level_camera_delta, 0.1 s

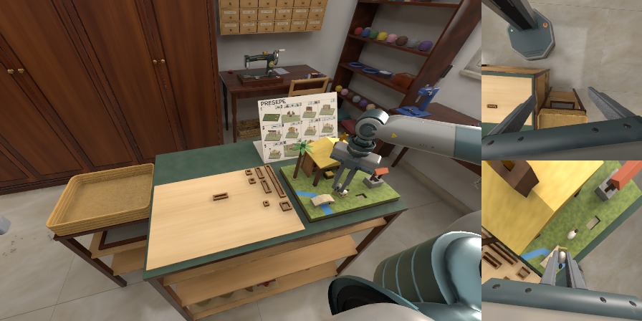R 359 535 458, -1 100 -1, 77 0 -63, 18. L -468 296 136, 0 100 0, -89 0 -45, 128. Base. Head -27 42. Camera 1446, 0 66 75, 100 0 0

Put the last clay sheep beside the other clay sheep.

R543500506500524499492 L500501500500500500500 B500500500
